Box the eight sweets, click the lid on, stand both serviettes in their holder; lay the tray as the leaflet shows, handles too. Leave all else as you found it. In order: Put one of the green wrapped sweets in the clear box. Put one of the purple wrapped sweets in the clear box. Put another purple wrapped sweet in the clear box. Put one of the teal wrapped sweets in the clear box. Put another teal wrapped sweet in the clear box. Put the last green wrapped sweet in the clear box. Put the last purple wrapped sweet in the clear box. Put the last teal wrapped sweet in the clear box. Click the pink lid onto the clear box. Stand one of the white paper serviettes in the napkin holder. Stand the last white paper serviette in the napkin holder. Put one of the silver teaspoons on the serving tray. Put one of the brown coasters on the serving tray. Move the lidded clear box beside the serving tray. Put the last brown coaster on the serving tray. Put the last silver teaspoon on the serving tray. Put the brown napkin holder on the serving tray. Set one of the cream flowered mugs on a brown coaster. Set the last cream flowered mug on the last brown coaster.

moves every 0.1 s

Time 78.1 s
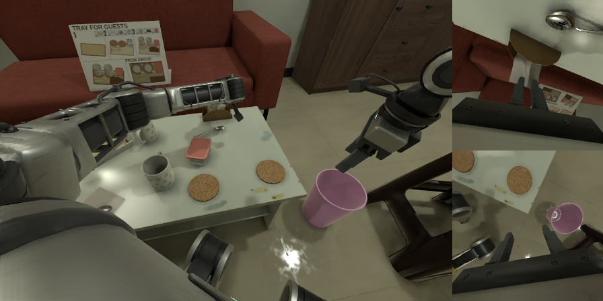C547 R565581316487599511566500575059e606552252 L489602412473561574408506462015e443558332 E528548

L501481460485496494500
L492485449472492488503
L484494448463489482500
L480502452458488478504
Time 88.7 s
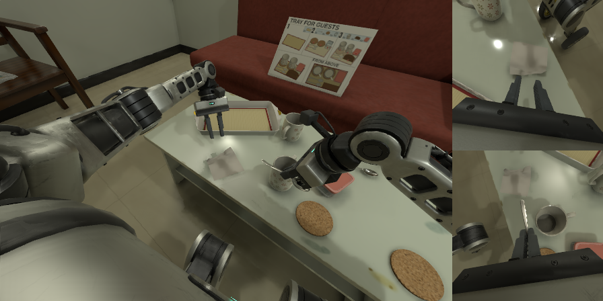C547 R538595315468589532570500571004e600568249 L489611367518582445405500469027e449559332 E528548

R558488471499502500500
R557488471500503500500
R557488470500503500500
R556488471499502500500
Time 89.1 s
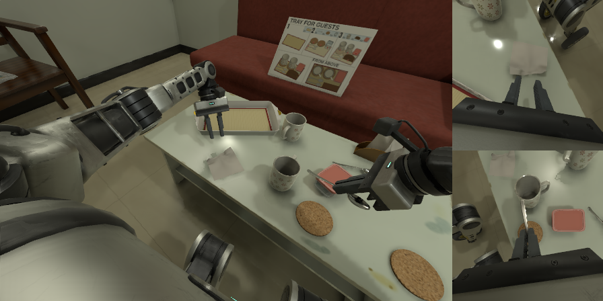C547 R563589302469589534573500568004e614562227 L489611367518582445405500469027e449559332 E528548

R547490477499502500500
R535492483
R519496491
R506499497
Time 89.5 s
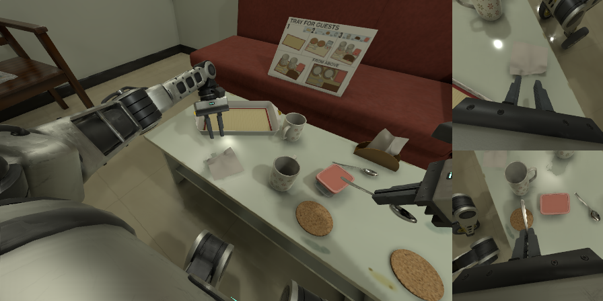C547 R575586296469589534574500567004e618556213 L489611367518582445405500469027e449559332 E528548

hold
hold
L503505489502498500500
L505509477505495501500
L505515474505494502500e466518487
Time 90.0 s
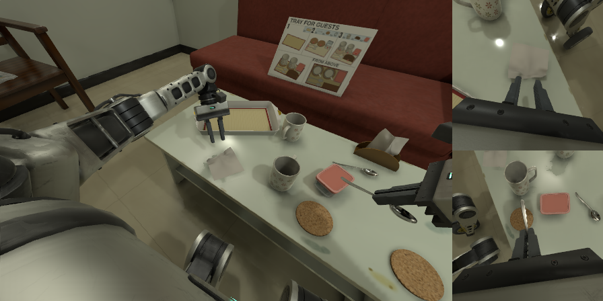C547 R575586296469589533574500567004e618556213 L490614362519584449406500466027e441564329 E528548

L506523477504495501500
L505526484503497501500
L502520493
L500514499
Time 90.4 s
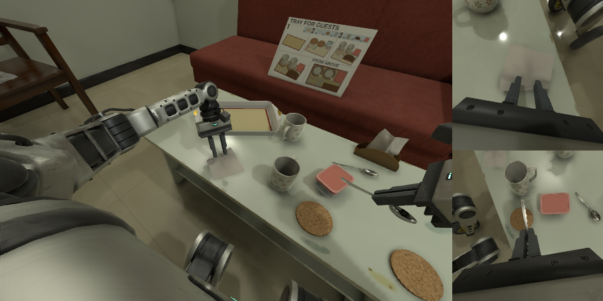C547 R575587296469589533574500567004e618556213 L492623355520587455408500461027e435570325 E528548

L500513500
L500509500
L500504500
L500503500
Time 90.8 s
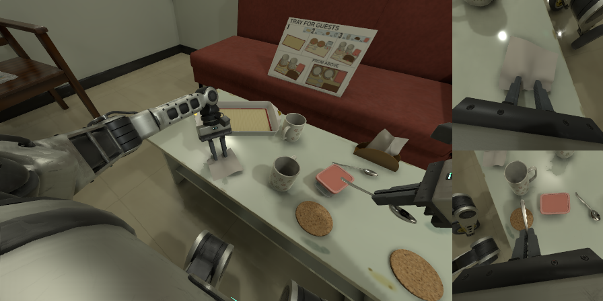C547 R575587296469589533574500567004e618556213 L492627355520587454408500461027e436571325 E528548

L500503500500500500490
L499503500500500500490
L499503500500500500491
L499503500500500500491
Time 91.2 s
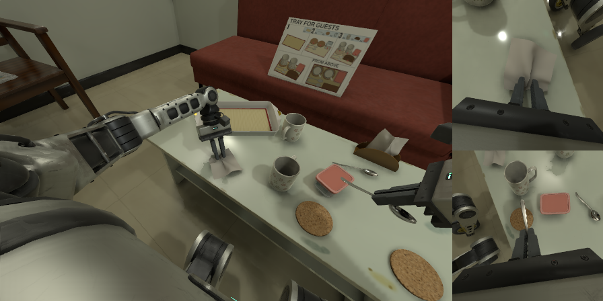C547 R575587296469589533574500567004e618556213 L492627355520587454408500461010e436571325 E528548

L500503500500500500495
hold
hold
hold
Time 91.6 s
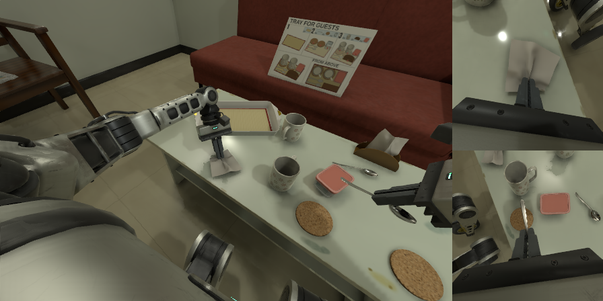C547 R575587296469589533574500567004e618556213 L492627355520586454408501461002e436571325 E528548

hold
hold
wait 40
R501500498 L500501499
R509500489 L500486499
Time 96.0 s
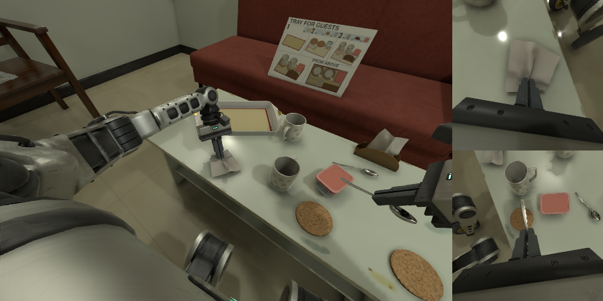C547 R575587295469589533574500567004e618556212 L492627355520587454408501461002e436571325 E528548

R516500480 L499472499
R512500485 L499477501
L500493500
hold
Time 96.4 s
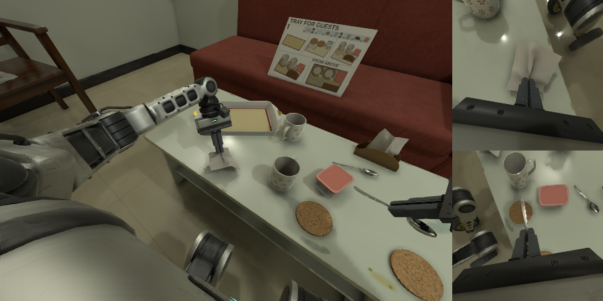C547 R580587290469589533574500567004e619553204 L492619355520587454408500461002e434569325 E528548

hold
L500500500
hold
hold
L506488513511503505500
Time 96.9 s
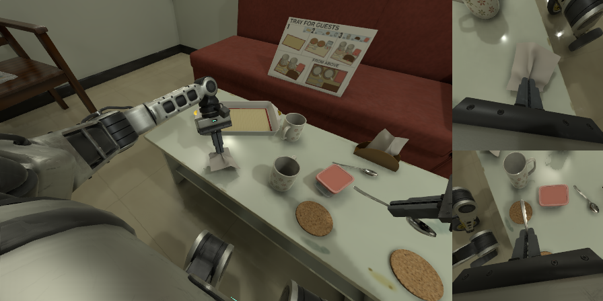C547 R580587290469589533574500567004e619553205 L492619355520587454408500461002e434569325 E528548

L513475527524506509500
L520462539534509512500
L523454548541510513500
L527447552546511512500
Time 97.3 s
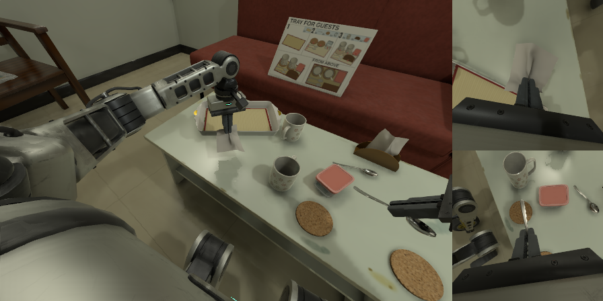C547 R580587290469589533574500567004e619553205 L500603371501600499404500473002e441559331 E528548

L527446552547512510500
L528444551547512508500
L529443549545511506500
L525450541539509504500
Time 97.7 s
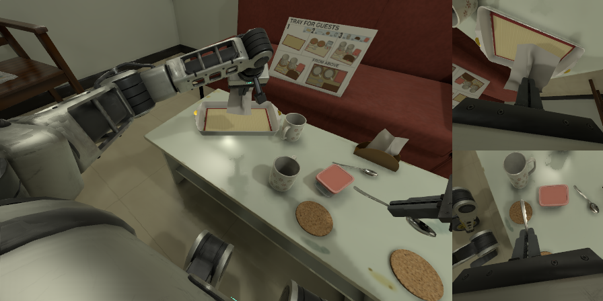C547 R580587290469589533574500567004e619553205 L512578394494576565400500491002e448549335 E528548

L519462531530508502500
L511480517517505500500
hold
L500500500501500500500
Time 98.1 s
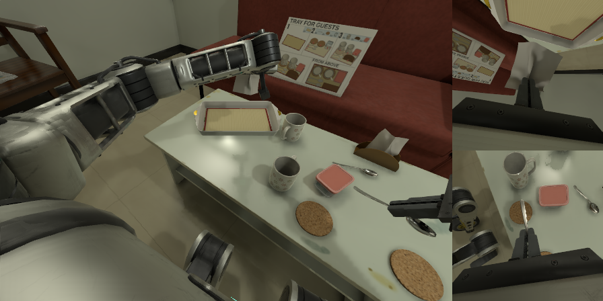C547 R580587290469589533574500567004e619553205 L518568402499555584400500498002e450548335 E528548

hold
L500501500
B500500496
B500500487
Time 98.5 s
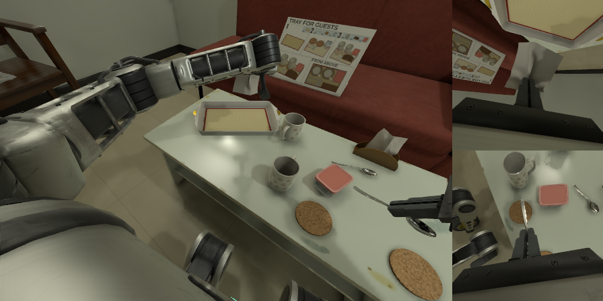C547 R580587290469589533574500567004e619553205 L518568402499554584400500498002e449548335 E528548

B500500476
R501500499500501500500 L501500500 B500500464
B500500452
B500500443
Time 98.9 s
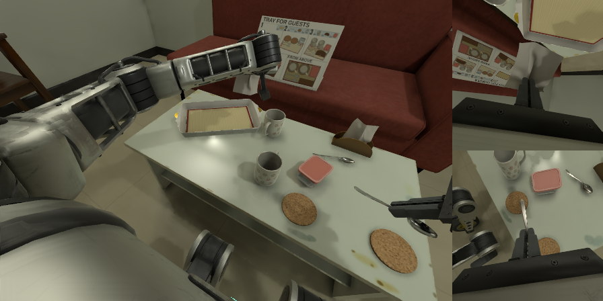C547 R580587290470589534575500567004e620553207 L518568402499554584400500498002e448548334 E528548

L501500500 B500500436
B500500430
L501500499500501500500 B500500426
B500500425
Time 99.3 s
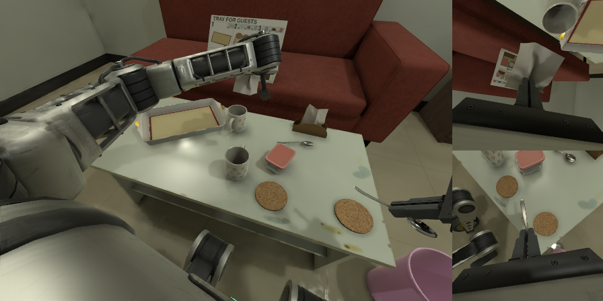C547 R580587290470589534575500567004e620553208 L518568402499554584400500499002e447548334 E528548

R500500499 L500500500 B500500425
B500500427
B500500432
B500500439
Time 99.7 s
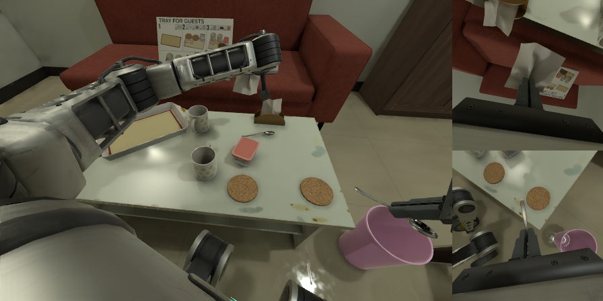C547 R580587289470589534575500567004e620553207 L518568402499555584400500499002e448548334 E528548

R500500501 B500500447
L499500500 B500500456
B500500467
L499500500 B500500479
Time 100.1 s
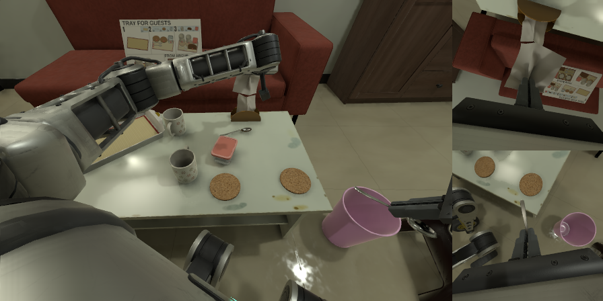C547 R580587290470589534575500567004e619553205 L518568402499554584400500499002e449548335 E528548

L499500500
R499500501 L498500501
hold
L500500500
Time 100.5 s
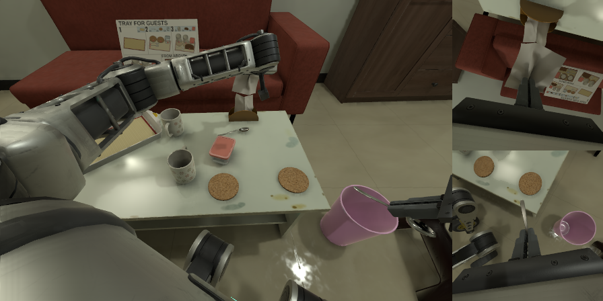C547 R580587290470589534575500567004e619553205 L518568402499554584400500499002e449548335 E528548

hold
L500500500500499500500
hold
hold
L500518500
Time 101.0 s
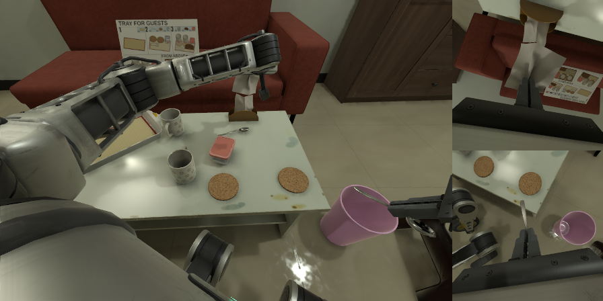C547 R580587290470589534575500567004e619553205 L518568402499554584400500498002e450548335 E528548

L499537500
L499546500
L499540500
L500524499
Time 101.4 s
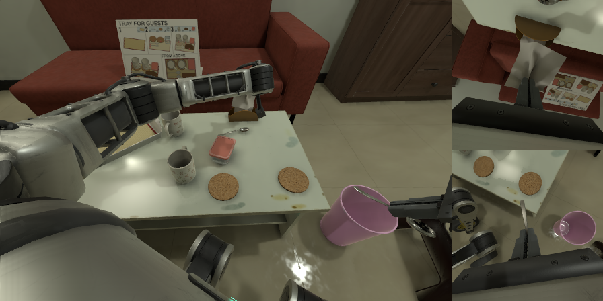C547 R580587290470589534575500567004e619553204 L517585402498554584400500498002e449555333 E528548

L500508500
hold
hold
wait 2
L499499500
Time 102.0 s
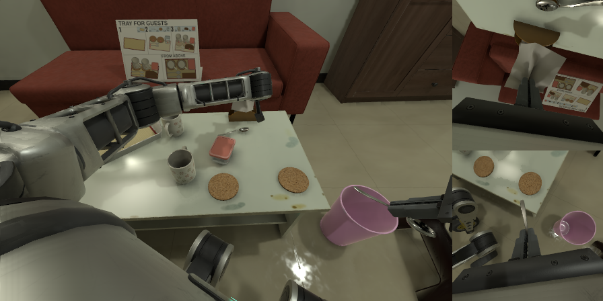C547 R580587290470589534575500567004e619553204 L517587402499554584400500498002e450556333 E528548

hold
L500499500
hold
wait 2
L498504505506508497500
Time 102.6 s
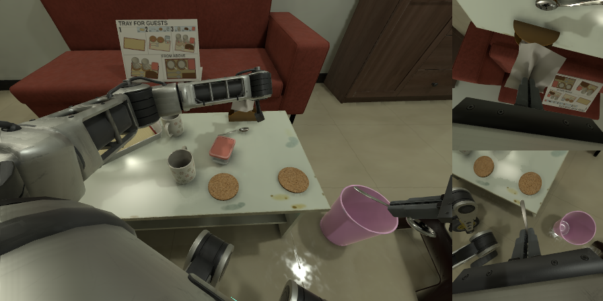C547 R580587290470589534575500567004e619553204 L517587402499554584400500498002e449556333 E528548

L496507510512516493500
L494509511514519491500
L496508511514518490500
L497508514510514492500
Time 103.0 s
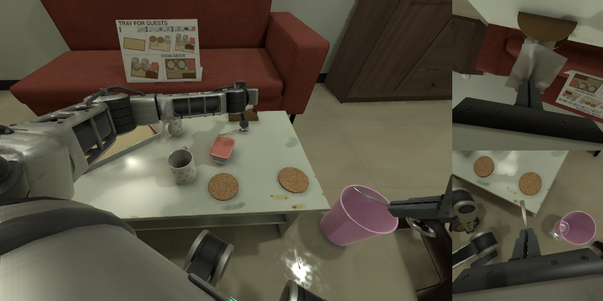C547 R580587290470589534575500567004e619553204 L515590407526536590404510524002e435560330 E528548

L498506517505509495500
L499503517502504498500
L499503513
L500501507
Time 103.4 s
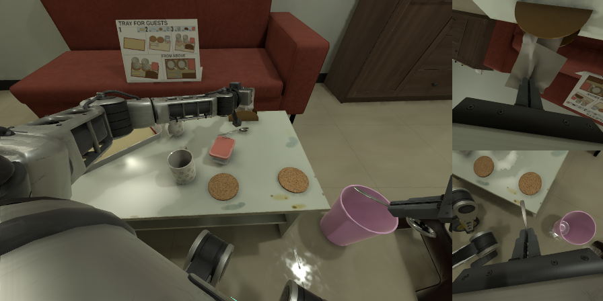C547 R580587290470589534575500567004e619553204 L515592414535530589406513533002e434561329 E528548

hold
hold
hold
hold
L500507500501501499500
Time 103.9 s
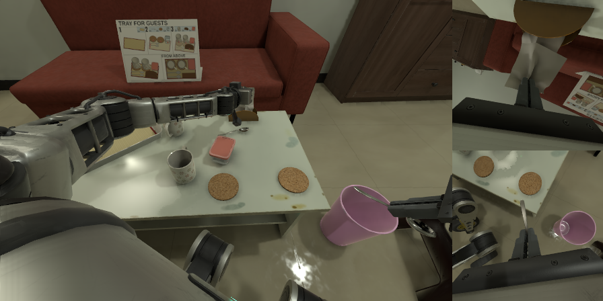C547 R580587290470589534575500567004e619553204 L515592414535530589406513533002e434561329 E528548

L499514500501501498500
L499518499501500499500
L500517498
L501518498
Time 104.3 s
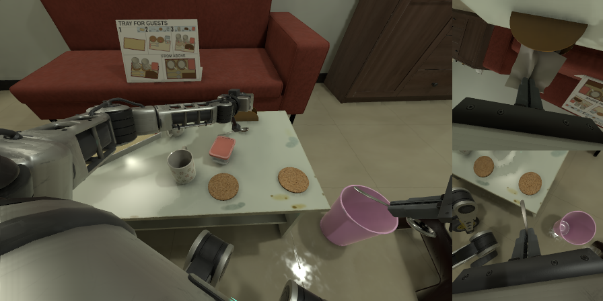C547 R580587290470589534575500567004e619553204 L514599414536528589407514533002e435565328 E528548

L500517499499500499500
L500515500498500499500
L500513500498500500513
L500507499
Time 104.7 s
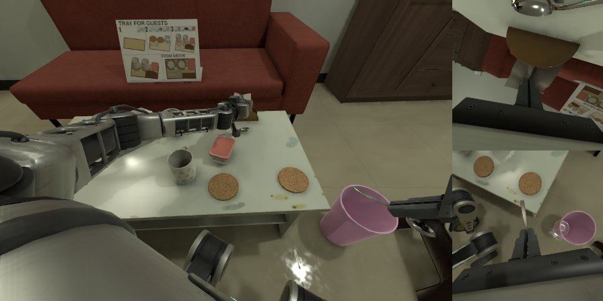C547 R580587290470589534575500567004e619553204 L515606414536530588407515533004e437568326 E528548

hold
hold
L499499498
L494495485
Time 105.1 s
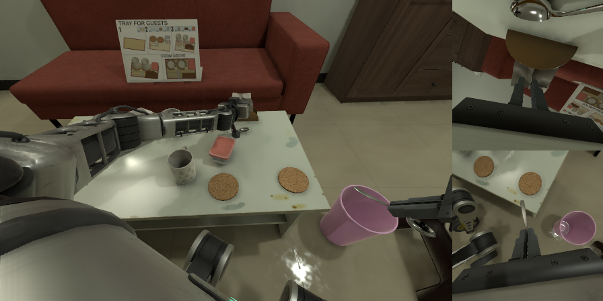C547 R580587290470589534575500567004e619553204 L514606413536530588407515533015e437568326 E528548

L487490471498498500500
L479490464491487503500
L473494463482475505504
L475500473474467504500
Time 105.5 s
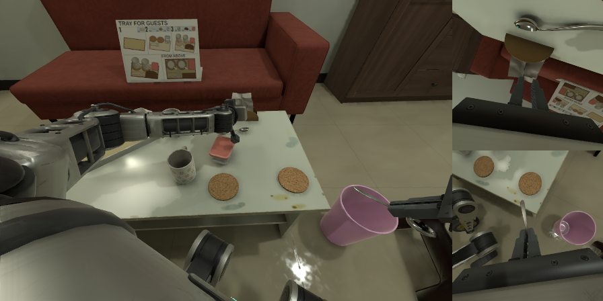C547 R580587290470589534575500567004e619553204 L506602399518543589402515512019e429566326 E528548

L479506485469462502500
L484509489467460497500
L486508489468459491504
L489507489471459486500
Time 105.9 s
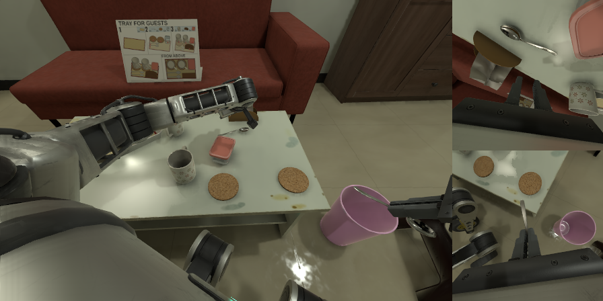C547 R580587290470589534575500567004e619553205 L498605393477580556415511449023e446564330 E528548

L492507489474459482500
L494506490478458478500
L496504492482458474504
L498504495487458471500e486505498
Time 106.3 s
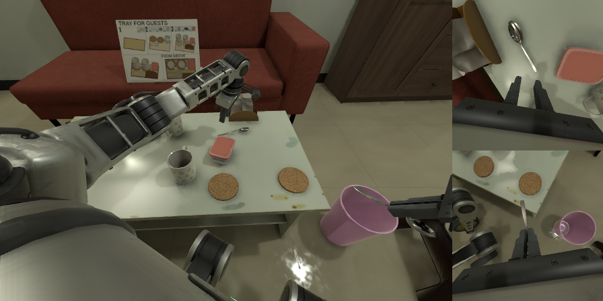C547 R580587290470589534575500567004e619553205 L495608389487599510466505406027e453563330 E528548

L498503497492459471500
L498501499496465475500
L499500501499473481500
L499500501500485489500
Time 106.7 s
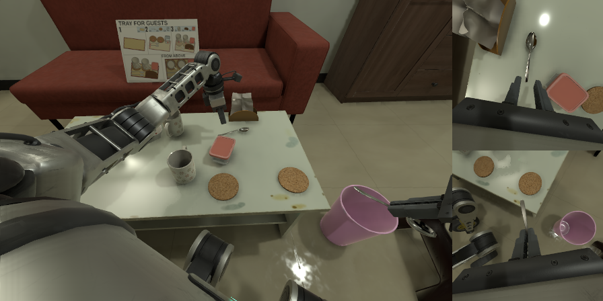C547 R580587290470589534575500567004e619553204 L494609388522597505520501402027e443569326 E528548

hold
hold
hold
L505517501
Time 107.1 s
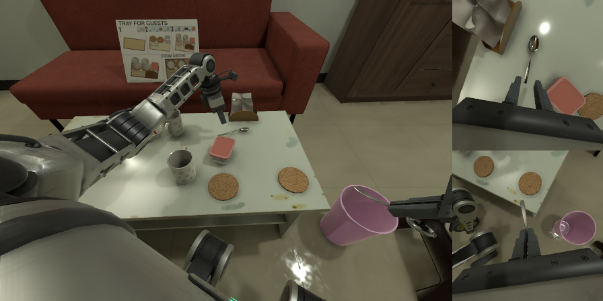C547 R580587290470589534575500567004e619553204 L494609388525597506524500403027e442571326 E528548

L509534502501500500500
L510539502
L508533502
L506523501
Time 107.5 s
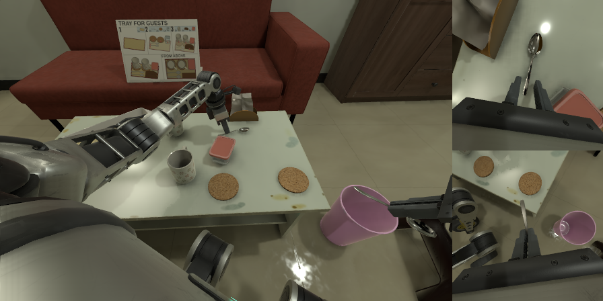C547 R580587290470589534575500567004e619553204 L498624389525597506524500403027e446574324 E528548

L503513500500500500473
hold
L500501500
hold
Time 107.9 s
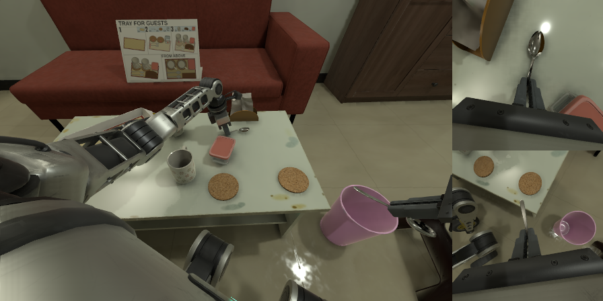C547 R580587290470589534575500567004e619553205 L499627389525597506524500403007e448575324 E528548

L500497500
L499483500
L496465500
L486450497500499500500
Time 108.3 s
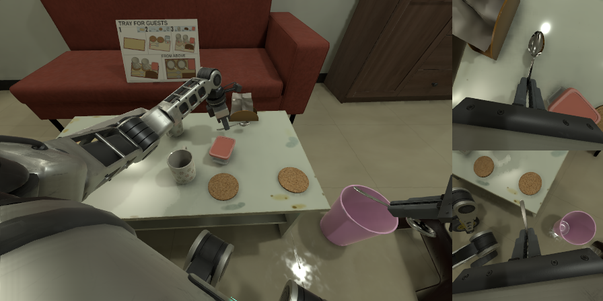C547 R580587290470589534575500567004e619553204 L498617389525597507524501403007e446573325 E528548

L474446493500497500500
L457457488500495500500
L443473484499494500500
L435487483499494500500
